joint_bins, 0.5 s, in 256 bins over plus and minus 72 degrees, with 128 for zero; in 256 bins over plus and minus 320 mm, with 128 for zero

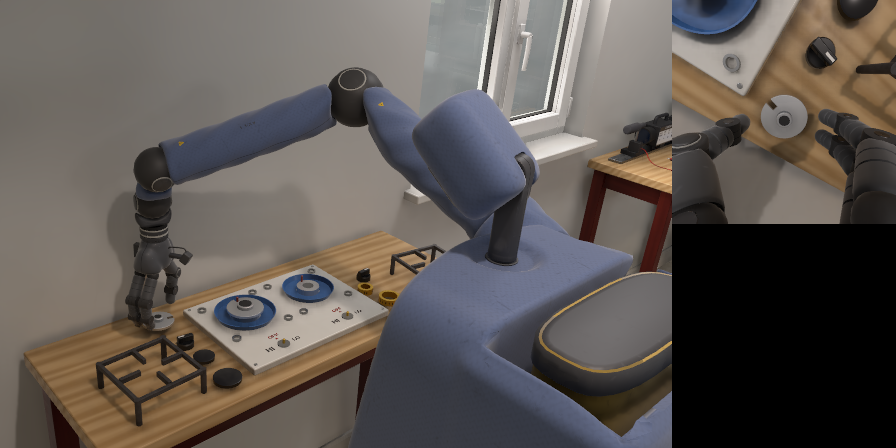R joints 113 3 -122 80 -63 27 46, 845 106 33, 0 1 -100, -52 85 0, 89, tips 0 -57 176, 15 55 178, -15 55 178. Torso joints 623. Base. Camera -396 716 871, 67 -62 -41, -66 -75 6

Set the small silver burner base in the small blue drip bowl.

125 128 127 128 129 125 128 148 128 128 128 128 128 128 128 128 128 128 128 128 128
